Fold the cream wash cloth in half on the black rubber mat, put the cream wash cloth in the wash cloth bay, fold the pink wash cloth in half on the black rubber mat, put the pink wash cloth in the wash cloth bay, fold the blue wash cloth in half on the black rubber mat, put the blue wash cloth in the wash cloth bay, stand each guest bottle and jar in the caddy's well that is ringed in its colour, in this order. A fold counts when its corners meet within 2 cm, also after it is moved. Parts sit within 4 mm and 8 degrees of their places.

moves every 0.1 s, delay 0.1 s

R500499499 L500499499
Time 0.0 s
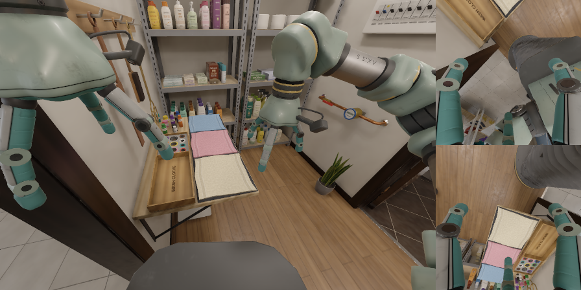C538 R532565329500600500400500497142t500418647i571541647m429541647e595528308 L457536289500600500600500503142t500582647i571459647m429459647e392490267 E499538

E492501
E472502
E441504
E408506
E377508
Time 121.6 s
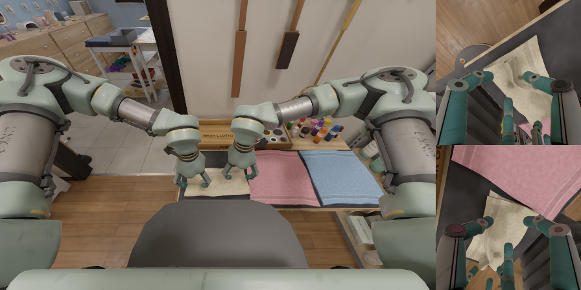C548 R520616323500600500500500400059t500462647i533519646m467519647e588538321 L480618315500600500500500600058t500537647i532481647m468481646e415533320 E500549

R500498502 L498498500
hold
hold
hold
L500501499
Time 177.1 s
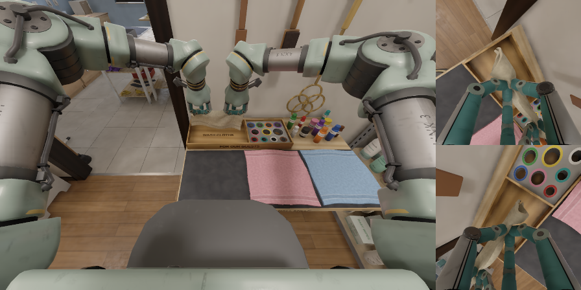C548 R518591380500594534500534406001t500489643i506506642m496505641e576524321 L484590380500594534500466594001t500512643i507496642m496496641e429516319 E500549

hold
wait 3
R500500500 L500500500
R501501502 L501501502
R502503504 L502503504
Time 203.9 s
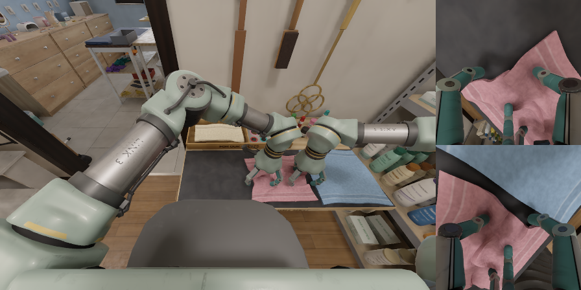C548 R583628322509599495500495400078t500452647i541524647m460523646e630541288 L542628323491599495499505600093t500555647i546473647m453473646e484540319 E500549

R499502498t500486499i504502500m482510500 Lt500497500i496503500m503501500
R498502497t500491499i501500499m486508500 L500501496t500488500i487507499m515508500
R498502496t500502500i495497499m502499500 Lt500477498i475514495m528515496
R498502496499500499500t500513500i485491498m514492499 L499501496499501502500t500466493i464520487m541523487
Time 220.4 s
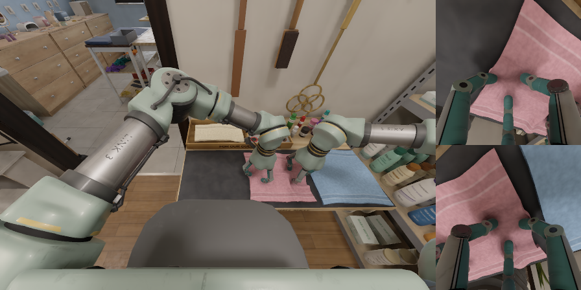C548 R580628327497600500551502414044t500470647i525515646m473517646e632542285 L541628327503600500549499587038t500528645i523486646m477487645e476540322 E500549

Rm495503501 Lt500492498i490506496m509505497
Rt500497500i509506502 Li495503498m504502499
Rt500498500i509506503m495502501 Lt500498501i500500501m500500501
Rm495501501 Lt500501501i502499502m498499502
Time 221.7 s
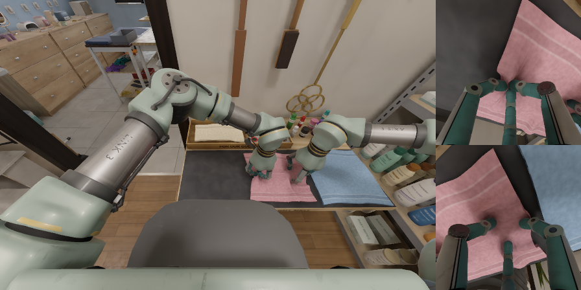C548 R581628327497600500550502414046t500469647i526515646m471516647e632542285 L542629327504600501549498587002t500510642i507494641m492502639e476540322 E500549

hold
Lt500482490i476516481m523507484
Ri512507503m500500501 Lt500482489
Li476516480m524507483
R501502498 Lt500481488i475517479m524508482
Ri512508503
Rt500501499m501500500
Lm525508482
hold
Ri513508503
Rm501499499 Lt500480487
Lm525508481
Ri513509502
hold
Rm501499500
Rt500499501i513509503
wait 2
Ri512509503
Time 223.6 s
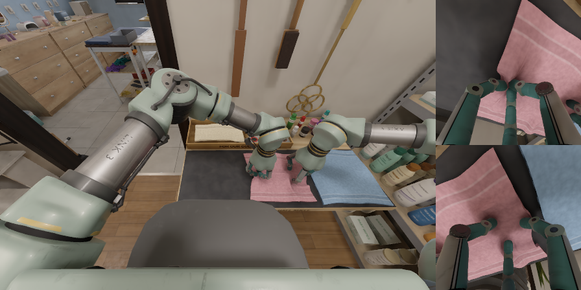C548 R581628327497600500550502413045t500469647i527515646m473515646e632542285 L542629327504600501549498587002t500510643i507494642m493502640e476540322 E500549

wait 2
R502500498t500498500i513510503m499501500
R502498498t500496500i515511503m498502500
R502495498m497502500
R501493498t500496500i515511502
R501492499t500498500
R501492499500500501500t500500499i507505500
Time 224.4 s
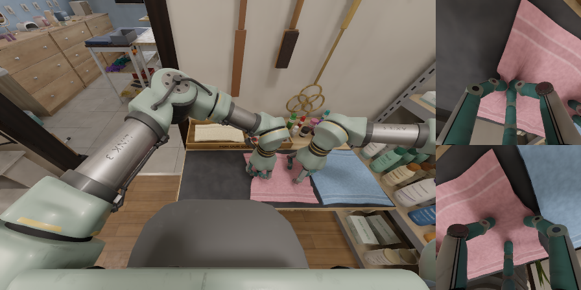C548 R581627326497600500550501413059t500465647i537523649m471517646e632541284 L542629327504600500549498587002t500510643i507494642m493502640e476540322 E500549

R504492499500500504500t500501500i500500499
R508492499500500507500i491493498
R511494499501500507500i489492498
R511496499501500506500i490493499
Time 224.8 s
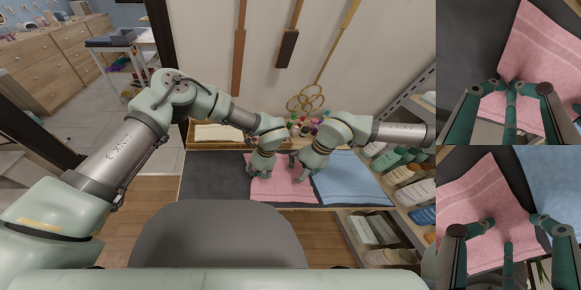C548 R583625326492600499550503413059t500466647i537523648m471517646e635542279 L542629327504600500549498587002t500510643i507494642m493502640e476540322 E500549

R509500499
R507502499
R504504499
R503504498
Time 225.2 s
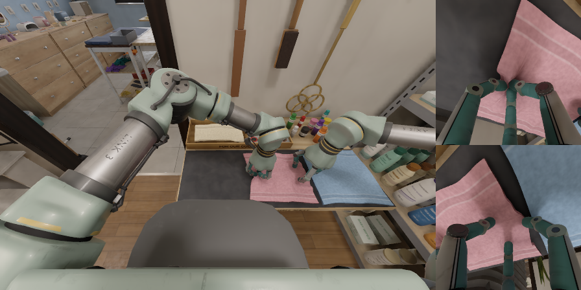C549 R583627327488599500551506414052t500466647i530518647m471517646e635544278 L540630327504600501549498587002t500510643i507494642m493502640e473541322 E500549

hold
hold
hold
R499499499
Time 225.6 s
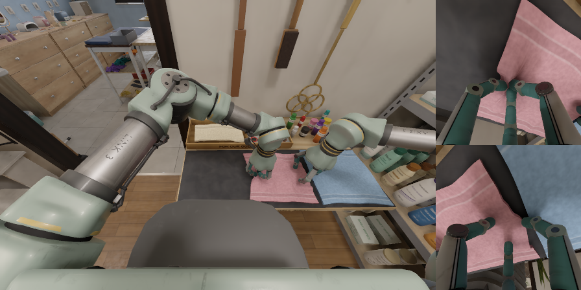C548 R586627326488599500550506413052t500466647i529518647m471517646e636543276 L542629327504600500549498587002t500510643i507494642m493502640e475540322 E500549

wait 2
R496497498500500502500t500498500i502500500m498501500
R492495497500500504500
R490496496
R491498496
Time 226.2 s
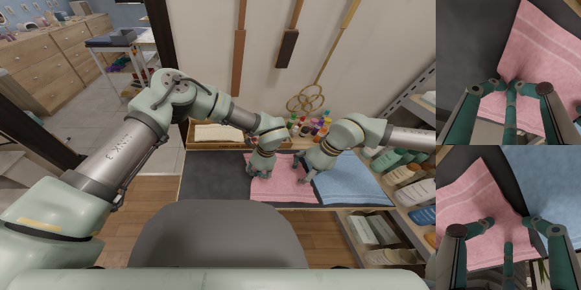C548 R585626326485599500550507413055t500464647i531518647m469518647e637544276 L542629327504600500549498587002t500510643i507494642m493502640e475540322 E500549

R494501497500500501500
R496503498
R498504499
R499503499 L499498499
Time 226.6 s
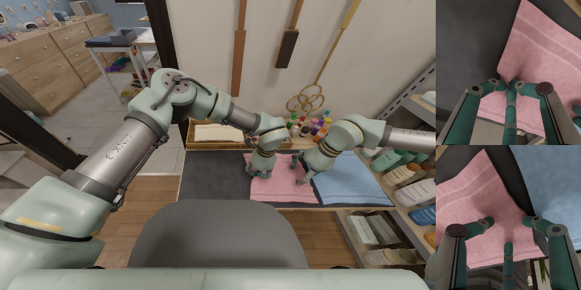C548 R583627325485599500550508413056t500464647i532518647m469518647e637544276 L542629327504600500549498587002t500510643i507494642m493502640e475540322 E500549

R499502499 L499496499
L499495499
L499493499
L499492499
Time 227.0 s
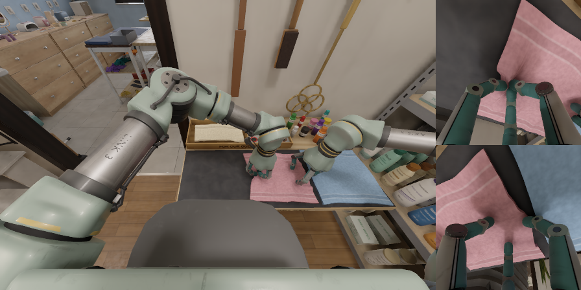C548 R583627326485599500549508413056t500464647i531518646m469518647e636544277 L542628327504600500549498587002t500510643i507494642m493502640e475539322 E500549

L499490499
L500489499
L500488499
L500487499
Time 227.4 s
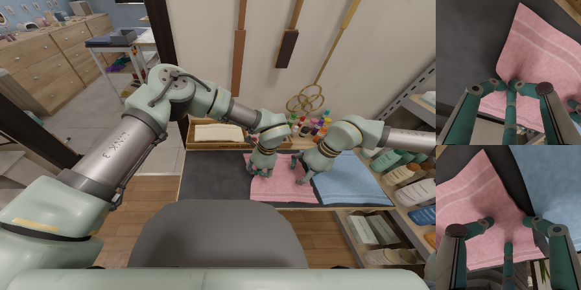C548 R583627326485599500549508413056t500464647i531518646m469518647e636544277 L542625327504600501549498587002t500510643i507494642m493502640e475538322 E500549

L500486499
L500485498
L501484498
L501485498
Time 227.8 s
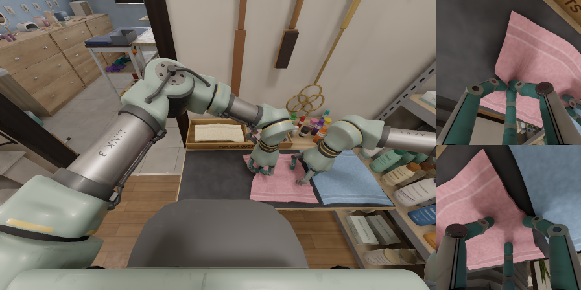C548 R583627326485599500549508413056t500464647i531518646m469518647e636544277 L542621327504600501549498587002t500510643i507494642m493502640e475535322 E500549

L501485499
L501486499
L501488499
L501490499
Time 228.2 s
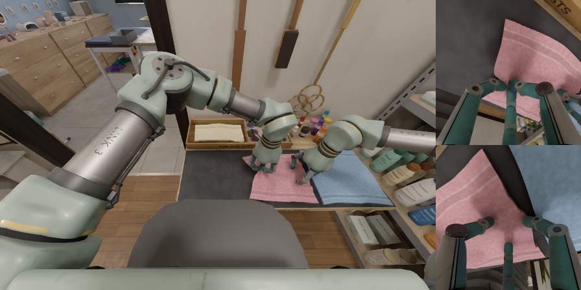C548 R583627326485599500549508413056t500464647i531518646m469518647e636544277 L543617327504600501549498587002t500510643i507494642m493502640e475532321 E500549

hold
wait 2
L499498499
hold
hold
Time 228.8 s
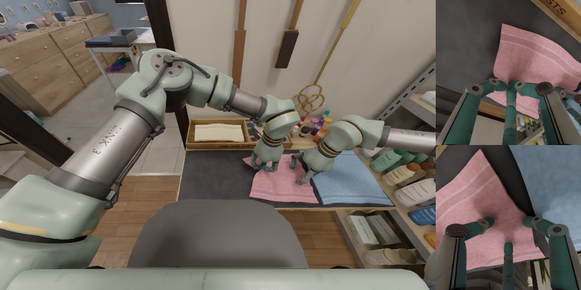C548 R583627326485599500549508413056t500464647i531518646m469518647e636544277 L543616327504600501549498587002t500510643i507494642m493502640e475531321 E500549

L498497499
L497495499
L495493499
L494491498
L493490498
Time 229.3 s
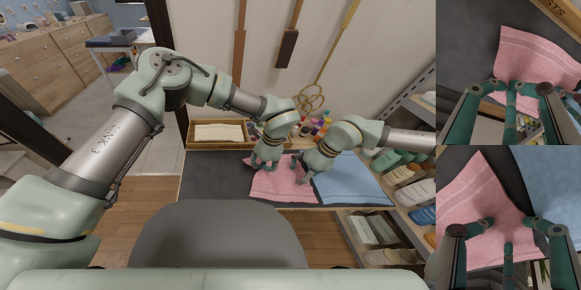C548 R583627326485599500549508413056t500464647i531518646m469518647e636544277 L543614327504600501549498587002t500510643i507494642m493502640e474530321 E500549

L492489498
L492489499
Ri501500501 L492490499
L493491499
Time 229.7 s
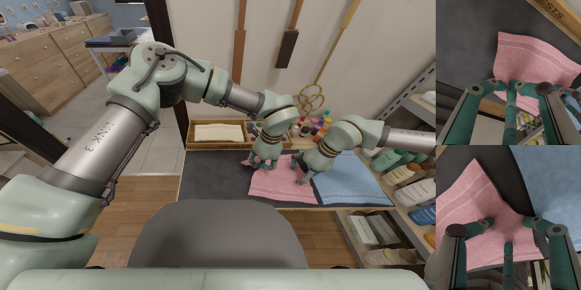C549 R581629326485599500550508414055t500464647i529517646m469518647e635546278 L539613327504600501549497587002t500510643i507494642m493502640e470529321 E500549

Ri503502501 L494492499
Ri505503501 L495494499
hold
Ri508505502
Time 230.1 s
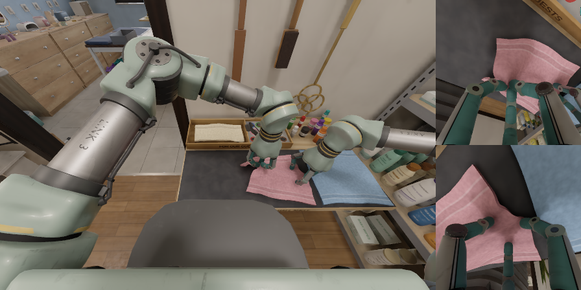C548 R583627325485599500550508414053t500464647i527515645m469518647e636544277 L540610326504600501550497587002t500510643i507494642m493503640e471526321 E500549

Ri509505502
Ri510506503
hold
R500501498500500497500i510506503
R499502498500500493500i511506502 L500499500
R498503499500500491500t500505500i499499501m504497500
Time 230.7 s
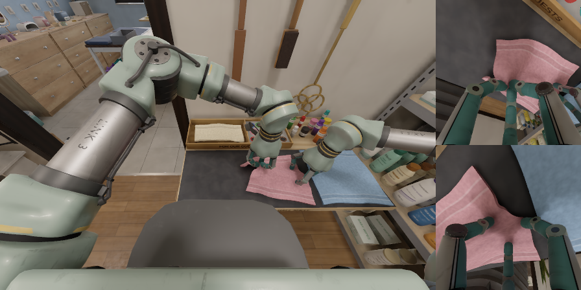C548 R583627325486599500550507414054t500464647i528516646m469518647e636544277 L540610326504600501550497587002t500510643i507494642m493503640e471526321 E500549

Ri497498501 L500500499
R499501499500500496500t500505500
Rt500505500i496498500m504498500 L499499499
Rt500505500i496497500m504498500
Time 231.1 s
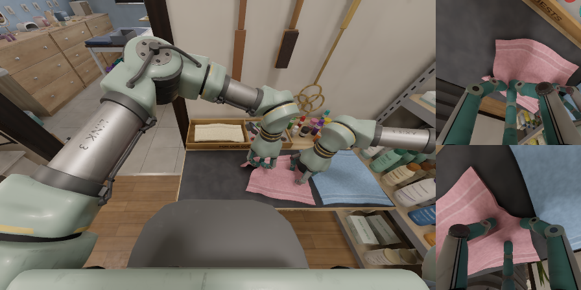C548 R583628325493600500550504413046t500469647i526515647m472516647e634543280 L540610326504600500549498587002t500510643i507494642m493503640e471527321 E500549

Rt500506500i496498500m504498500
Rt500506500i496498500m505498500
Rt500506500i496498500m505498500
Rt500506500m505497500
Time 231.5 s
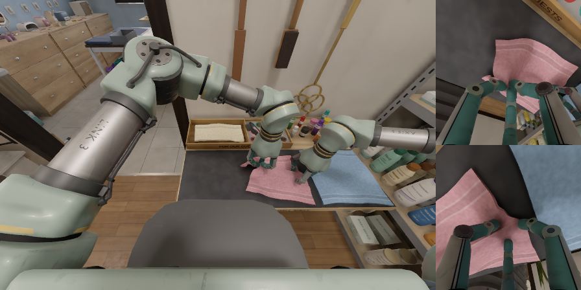C548 R583628325493600500550504414036t500475647i523513646m476514647e634543280 L540610326504600500549498587002t500510643i507494642m493503640e471527321 E500549

Rt500506500i496498500m505497500 L499499499
Rt500506500i496498500m505497500
Rt500506500i496497500m505497500
Rt500507500i495497500m505497500
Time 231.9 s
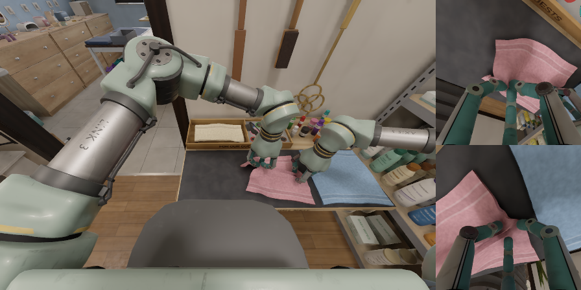C548 R583628325493600500550504414027t500482647i521512647m481511647e634543280 L540610326504600501549498587002t500510643i507494642m493503640e471527321 E500549

Rt500507499i499499499m505497499
Rt500507499m506497499
Rt500507499m506497499
Rt500506499
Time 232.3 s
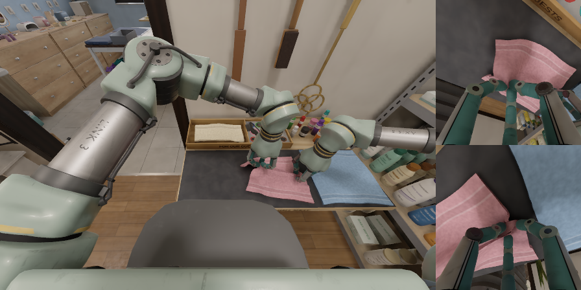C548 R583628325493600500550504414019t500488647i521512646m486508647e634543280 L540610326504600501549498587002t500510643i507494642m493503640e471527321 E500549

Rt500507499i500500501m505497500
Rt500502499m505497500
Rm506496499
Rt500510496i492495497m510494495
Rt500521488i478488488m523487483
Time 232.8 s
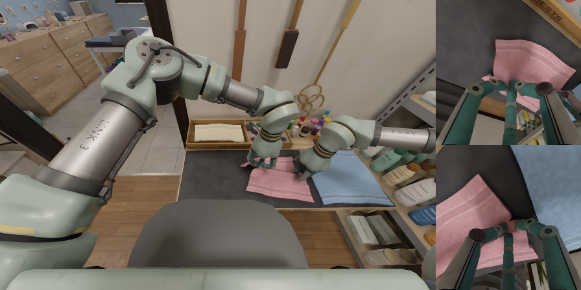C548 R583628325493600500550504414016t500489648i520512647m488507648e634543280 L540610326504600501549498587002t500510643i507494642m493503640e471527321 E500549

Rt500530480i467482477m533481471
Rt500531478i470483477m535478467
Ri474484479
Ri475484480m534478468
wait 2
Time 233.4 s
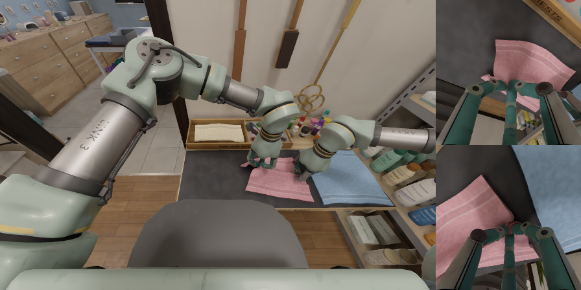C548 R583628325493600500550504414006t500493646i511508642m491508647e635543280 L540610326504600500550498587002t500510643i507494642m493503640e472527321 E500549

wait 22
R501498499
R501497498500500498500 L498498499500500501500
R501494498500500497500
R501492498
R501489499500501497500 L498497499501500501500
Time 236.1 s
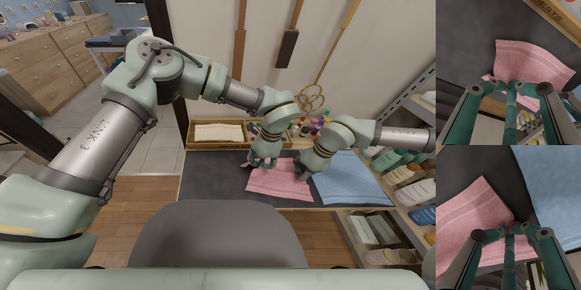C548 R583627325494600500550503414005t500493646i511508642m491508647e634543280 L540610326503600500550498587002t500510643i507494642m493503640e472527321 E500549

R501488499500501497500
R501486500500500496500 L498497499501500502500
R501484500501500496500 L498497499
R501482500 L498496499501500502500
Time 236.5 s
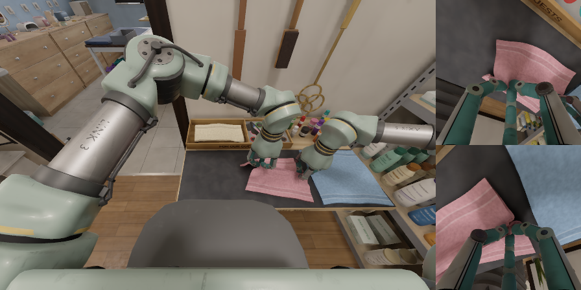C548 R583623325498600501550502414005t500493646i511508642m491508647e634541281 L540610326502600501550498587002t500510643i507494642m493503640e473526320 E500549

R500481500501500497500e499488500 L498496499
R500479501501500498500 L497495499501500501500
R499477501501500498500 L497494500501500501500
R499474503502500499500 L496492501502500501500
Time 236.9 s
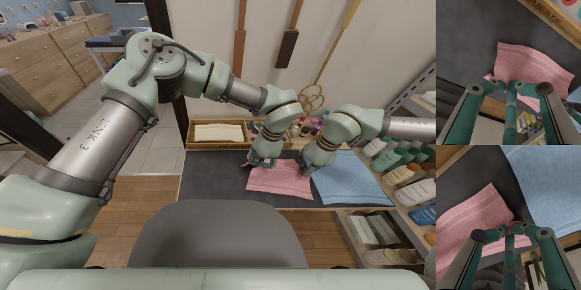C548 R584617326500600502550501413005t500493646i511508642m491508647e634537280 L539609326500600502550498587002t500510643i507494642m493503640e473525320 E500549

R499472504503500500500 L496490503503500500500
R499472505504500500500 L495489504504500500500
R499472506504500500500 L495488505504500500500
R498475507504500500500i476484481 L495488506504500500500
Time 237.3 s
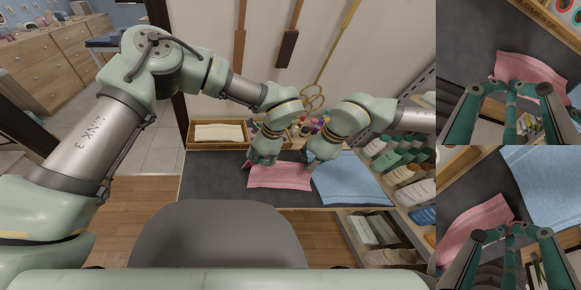C548 R584609328500600505550505414005t500493646i511508642m491508647e634534278 L538606328500600506550495587002t500510643i507494642m493503640e472522319 E500549

R498477508503500500500 L496488506504500500500
R499480510504500500500 L497488508504500500500
R499482511504500500500 L497488509504500500500
R499484512504500500500 L497488511504500500500
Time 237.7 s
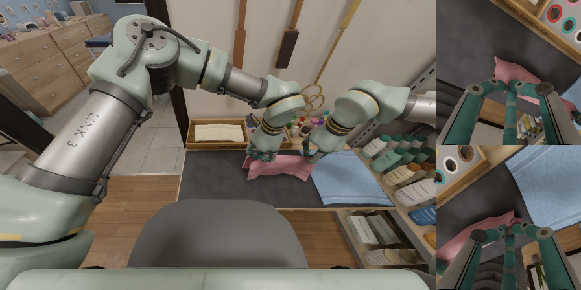C548 R583603331500600509550508414005t500493646i511508642m491508647e634532278 L538602331500600510550491586002t500510643i507494642m493503640e472519318 E500549

R499485512504500500500 L497488512504500500500
R500487513504500500500 L498489513504499500500
R500488512504500500500 L498489513504499500500
R500490512504500500500 L498490512
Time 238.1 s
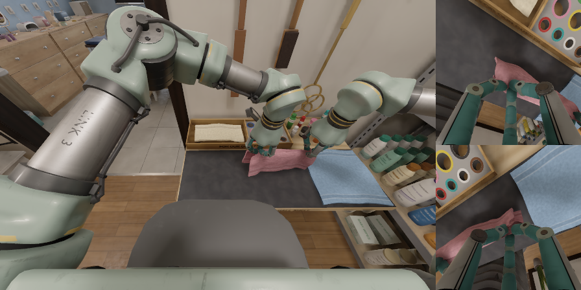C548 R583599335500599513550512414005t500493646i511508642m491508647e633530279 L538599335500599514550488586002t500510643i507494642m493503640e471517318 E500549

R500492511 L498490511503500500500
R499494510503500499500 L498492510503500500500
R499495508 L498493509
R499496505502500499500
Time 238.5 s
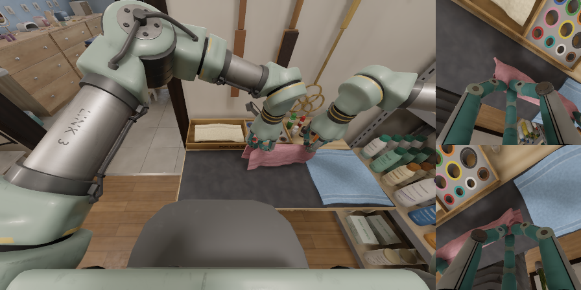C548 R583597338500599516550514415005t500493647i511507642m491508647e632529280 L538597338500599517550485586002t500510643i507494642m493503640e471516317 E500549

hold
R500498501501500500500 L499498500
R500499500
hold
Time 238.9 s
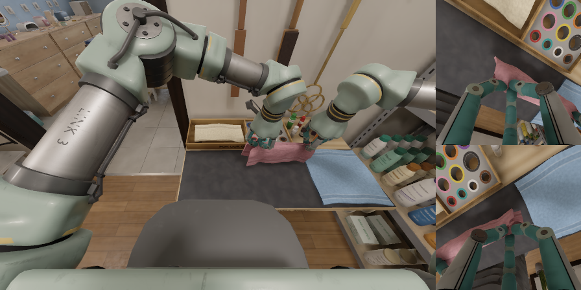C548 R583596339500599517550515415005t500493647i511507642m491508647e632529280 L538596339500599517550485585002t500510643i507494642m493503640e471516317 E500549

hold
hold
hold
hold
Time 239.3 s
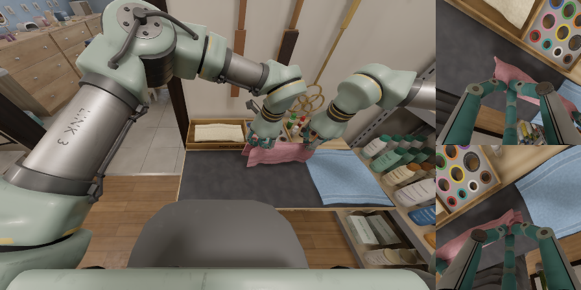C548 R583597339500599517550515415005t500493647i511507642m491508647e632529280 L538596339500599517550485585002t500510643i507494642m493503640e471516317 E500549

hold
hold
hold
hold
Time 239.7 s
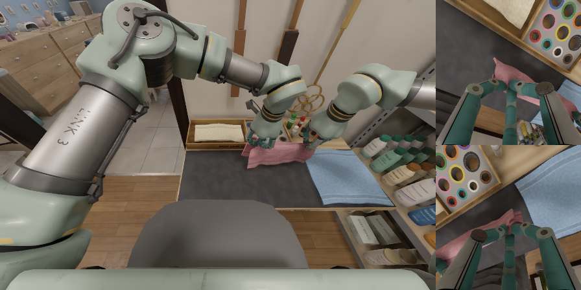C548 R583597339500599517550515415005t500493647i511507642m491508647e632529280 L538596339500598517550485585002t500510643i507494642m493503640e471516317 E500549

hold
hold
hold
hold
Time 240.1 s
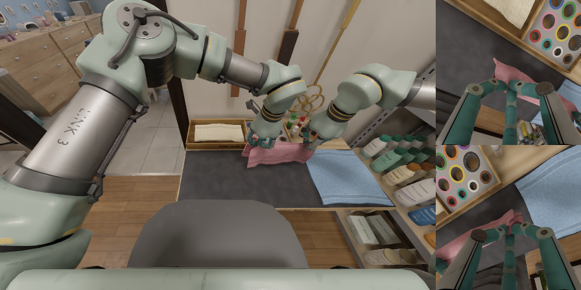C548 R583597339500599517550515415005t500493647i511507642m491508647e632529280 L538596339500598517550485585002t500510643i507494642m493503640e471516317 E500549

hold
hold
hold
hold
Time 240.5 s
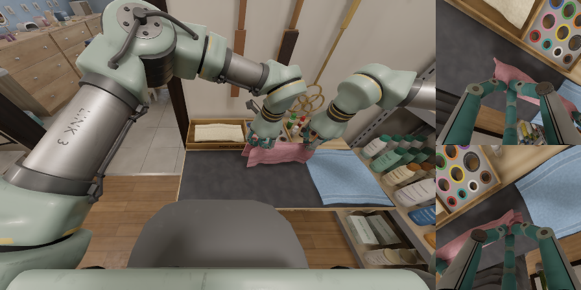C548 R583597339500599517550515415005t500493647i510507642m491508647e632529280 L538596339500598517550485585002t500510643i507494642m493503640e471516317 E500549

hold
hold
hold
hold
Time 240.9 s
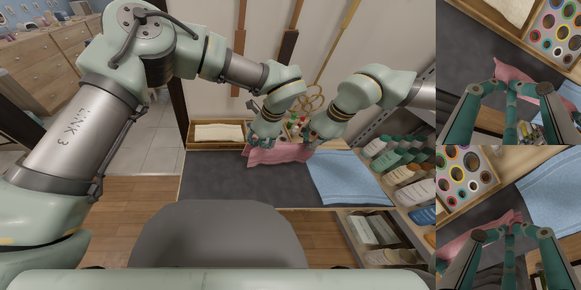C548 R583597339500599517550515415005t500493647i510507642m491508647e632529280 L538596339500598517550485585002t500510643i507494642m493503640e471516317 E500549

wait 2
R499499502501500500500 L497498502501500500500
R499499506502500500500 L497498505503500500500
R498499509504500500500 L496499509504500500500
R498499511504500500500e497497504 L496499511504500500500
R497499512505500500500e496499506 L496499513504500500500
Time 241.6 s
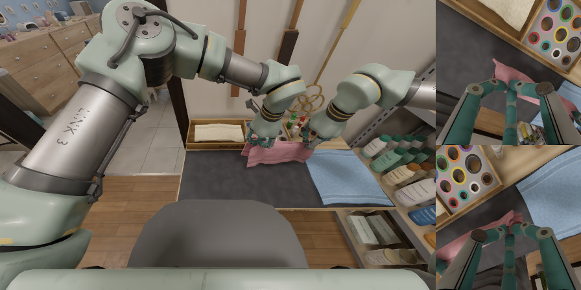C548 R583596341500598519550517415005t500493647i510507642m491508647e632529281 L537596341500598520550483585002t500510643i507494642m493503640e471515317 E500549

R497499513505500500500 L496499513505500500500
R497500513505500500500 L496499514505499500500
R497500514506500500500 L496499514506499500500
R497500513506500500500 L496499514506500500500
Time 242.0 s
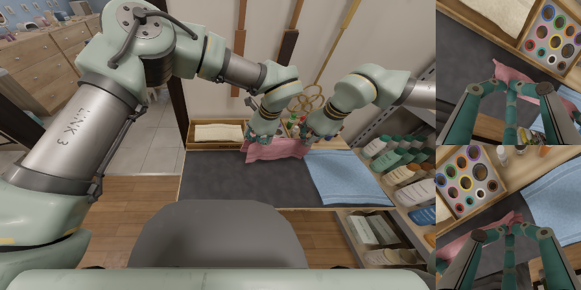C548 R582597346500597524550521416005t500493647i510507642m491508647e631529282 L537596346500597524550479584002t500510643i507494642m493503640e471515317 E500549

R497500513506500500500 L495500513506500500500
R497500512506500500500 L495500512505500500500
R497500511505500499500 L495500511505500500500
R497500510505500499500 L496500509504500500500
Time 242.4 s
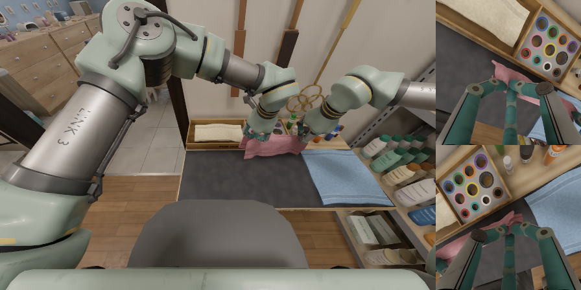C548 R581597350500595530550526417005t500493647i510507642m491508647e630530283 L536597350500595530550474583002t500510643i507494642m493503640e471515317 E500549

R498500508 L496501508504500500500
R498501506503500500500 L497501505
R499501503 L497501503502500500500
R499503500 L498502499i474517478
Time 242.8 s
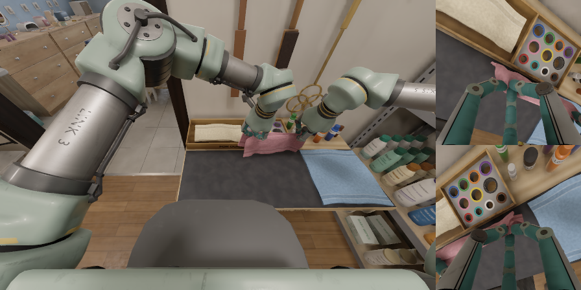C548 R581597353500594533550529418005t500493647i511507642m491508647e630530284 L535597353500594534550471582002t500510643i507494642m493503640e471516317 E500549

R499504496 L498504497
R499506493 L498506493
R499508491 L497508491
R499509489 L497509489
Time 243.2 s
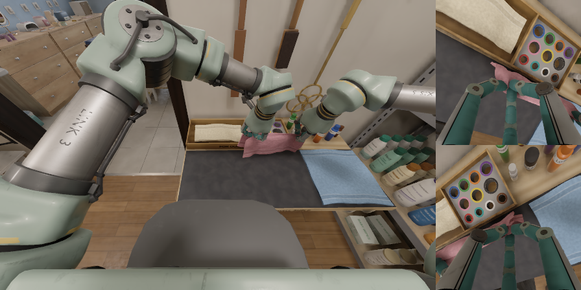C548 R580599352500594534550529419005t500493647i510507642m491508647e630531284 L535599352500594534550470581002t500510643i507494642m493503640e471516317 E500549

R499510487 L497509487
R498509486 L497509486
R499508485 L498508485
R499507483 L498508484
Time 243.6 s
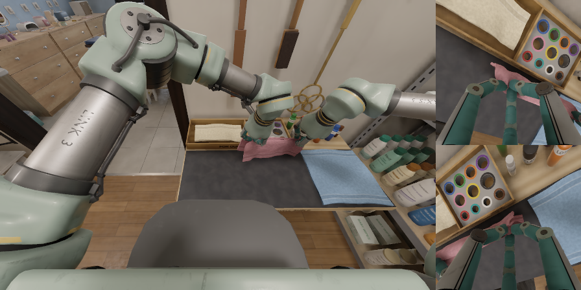C548 R580602349500594534550529419005t500493647i510507642m491508647e632533282 L535602349500594534550470581002t500510643i507494642m493503640e471517318 E500549

R499507481499500500500 L498507482499499500500
R500507480498500500500 L499506480498499500500
R500507479 L499506479497500500500
R500507479497500500500 L499506479497500500500
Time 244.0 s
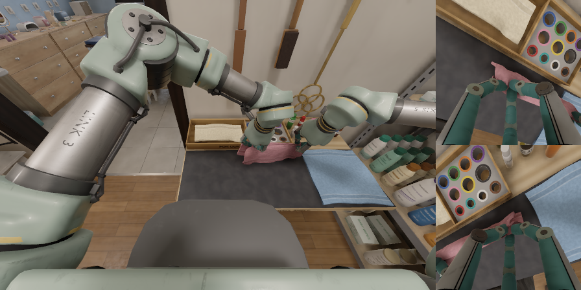C548 R580604344500594533550529418005t500493647i510507642m491508647e633535280 L535604343500594533550471582002t500510643i507494642m493503640e471517318 E500549

R500507479 L499508479497500500500
R500508480497500500500 L499508479
R499509480497500500500e503502495 L499509479497500500500
R499509480 L499509480497500500500
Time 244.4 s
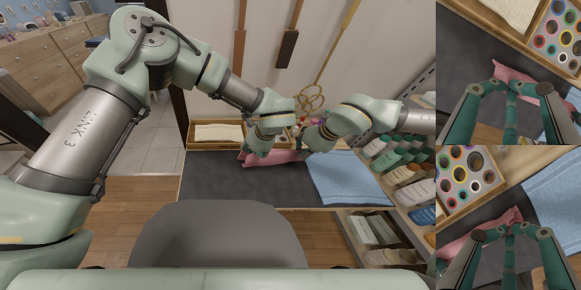C548 R580607338500595530550526418005t500493647i510507642m491508647e635536278 L535607337500595531550473583002t500510643i507494642m493503640e472518318 E500549

R499509481497500500500 L498510481497500500500
R500509482497500499500 L498510482497500500500
R500510482497500499500 L499510483497500500500
R500510484497500500500 L499510484497500500500
